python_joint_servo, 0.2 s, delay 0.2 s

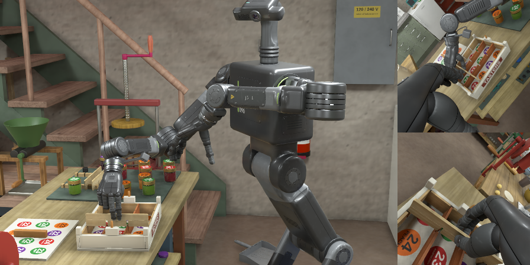R joints 43 13 -39 73 57 -67 -34, 540 -24 86, 3 6 -100, 44 89 7, 0, tips 16 38 124, 23 54 125, 7 53 125, -10 43 56, -21 40 53. L joints 109 65 -104 133 89 -51 15, 347 149 292, 0 0 -100, -57 82 0, 96, tips 15 12 123, 21 -106 124, 4 -106 125, -13 -107 122, -28 -104 102. Torso joints 374. Base. Camera 1011 1564 740, -42 -88 -23, -90 44 -2
right.servo_j([0.750, 0.232, -0.678, 1.278, 0.992, -1.166, -0.593])
right.gripper.move(0.000)
right.move_thumb(0.016, 0.038, 0.124)
right.move_index(0.023, 0.054, 0.125)
right.move_middle(0.007, 0.053, 0.125)
right.move_ring(-0.010, 0.043, 0.056)
right.move_little(-0.021, 0.040, 0.053)
left.servo_j([1.904, 1.133, -1.821, 2.317, 1.552, -0.885, 0.258])
left.gripper.move(0.096)
left.move_thumb(0.015, 0.012, 0.123)
left.move_index(0.021, -0.106, 0.124)
left.move_middle(0.004, -0.106, 0.125)
left.move_ring(-0.013, -0.107, 0.122)
left.move_little(-0.028, -0.104, 0.102)
torso.move(0.374)
base.move(0.000, 0.000, 0.000)

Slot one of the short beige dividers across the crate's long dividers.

right.servo_j([0.730, 0.221, -0.682, 1.233, 0.992, -1.123, -0.634])
right.move_thumb(0.017, 0.054, 0.118)
right.move_index(0.022, 0.047, 0.123)
right.move_middle(0.006, 0.045, 0.121)
right.move_ring(-0.010, 0.042, 0.056)
right.move_little(-0.020, 0.039, 0.053)
